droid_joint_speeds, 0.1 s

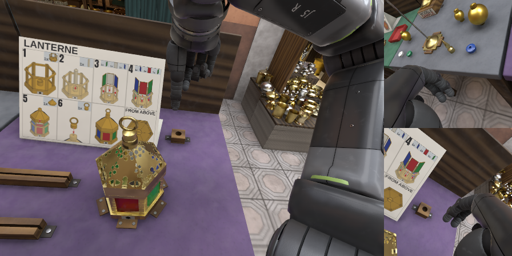R joints 166 54 -108 122 -78 114 -74, 378 -283 297, 0 1 -100, 64 -77 0, 59, tips 15 10 125, 24 84 126, 6 84 125, -10 40 66, -21 39 60. L joints 140 76 -103 112 86 -79 37, 494 361 204, 0 0 -100, -100 0 0, 48, tips 15 -15 125, 24 -78 126, 6 -78 125, -10 -41 66, -22 -39 59. Torso joints 152. Base. Head -46 30. Camera 162 -65 460, 48 -62 -62, -70 -70 15

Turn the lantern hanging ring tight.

[0.12, 0.08, -0.10, 0.02, -0.01, 0.00, -0.09, 0.38, 0.000, 0.000, 0.000, 0.000, 0.000, 0.000, 0.000, 0.000, 0.000, 0.000, 0.000, 0.000, 0.000, 0.000, 0.000, -0.01, 0.00, 0.00, -0.01, 0.00, 0.01, -0.01, 0.50, 0.000, 0.000, 0.000, 0.000, 0.000, 0.000, 0.000, 0.000, 0.000, 0.000, 0.000, 0.000, 0.000, 0.000, 0.000, 0.001, 0.000, 0.000, 0.00, 0.00, 0.00]
